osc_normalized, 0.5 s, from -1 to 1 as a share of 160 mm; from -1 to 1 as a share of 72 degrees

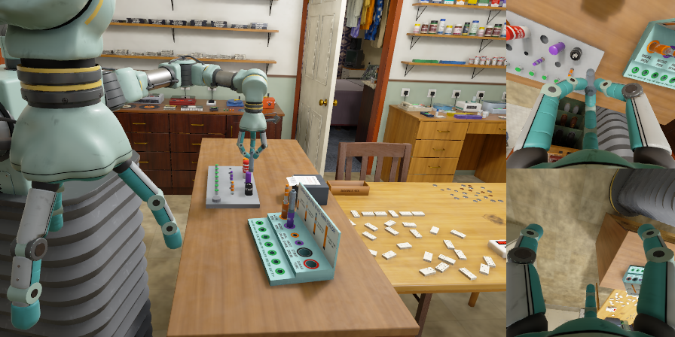R 379 -358 381, 0 0 -100, 0 100 0, 142, tips 0 -82 147, 71 41 147, -71 41 147. L 405 489 193, 1 0 -100, 92 -40 0, 12, tips 0 14 145, 12 -7 146, -12 -7 145. Base. Camera 579 -617 592, -14 92 -37, 98 17 4

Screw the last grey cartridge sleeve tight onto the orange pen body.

[-0.001, -0.002, 0.000, 0.000, 0.000, 0.000, -1.00, 0.000, 0.000, 0.000, 0.000, 0.000, 0.000, 0.000, 0.000, 0.000, 0.483, -0.440, 0.170, -0.004, -0.003, 0.248, 1.00, 0.000, 0.000, 0.000, 0.000, 0.000, 0.000, 0.000, 0.000, 0.000, 0.000, 0.000, 0.000]
